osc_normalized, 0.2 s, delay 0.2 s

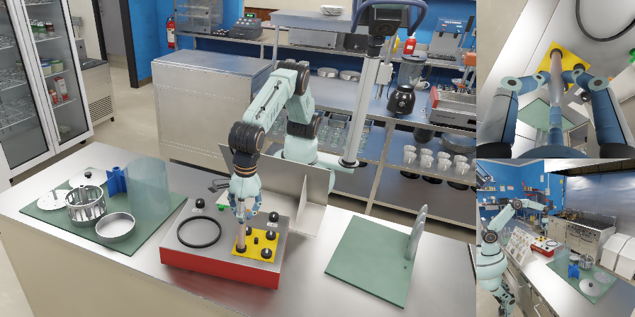R 601 -18 223, 1 0 -100, -98 -20 -1, 17, tips 0 -17 146, 16 9 146, -13 8 146. Base. Camera 1302 254 852, -80 -33 -50, -40 91 3

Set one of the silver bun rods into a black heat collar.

[0.000, 0.000, 0.000, 0.000, 0.000, 0.000, 0.65, 0.000, -0.026, 0.002, 0.031, 0.016, 0.003, -0.028, 0.015, 0.003, 0.000, 0.000, 0.000]
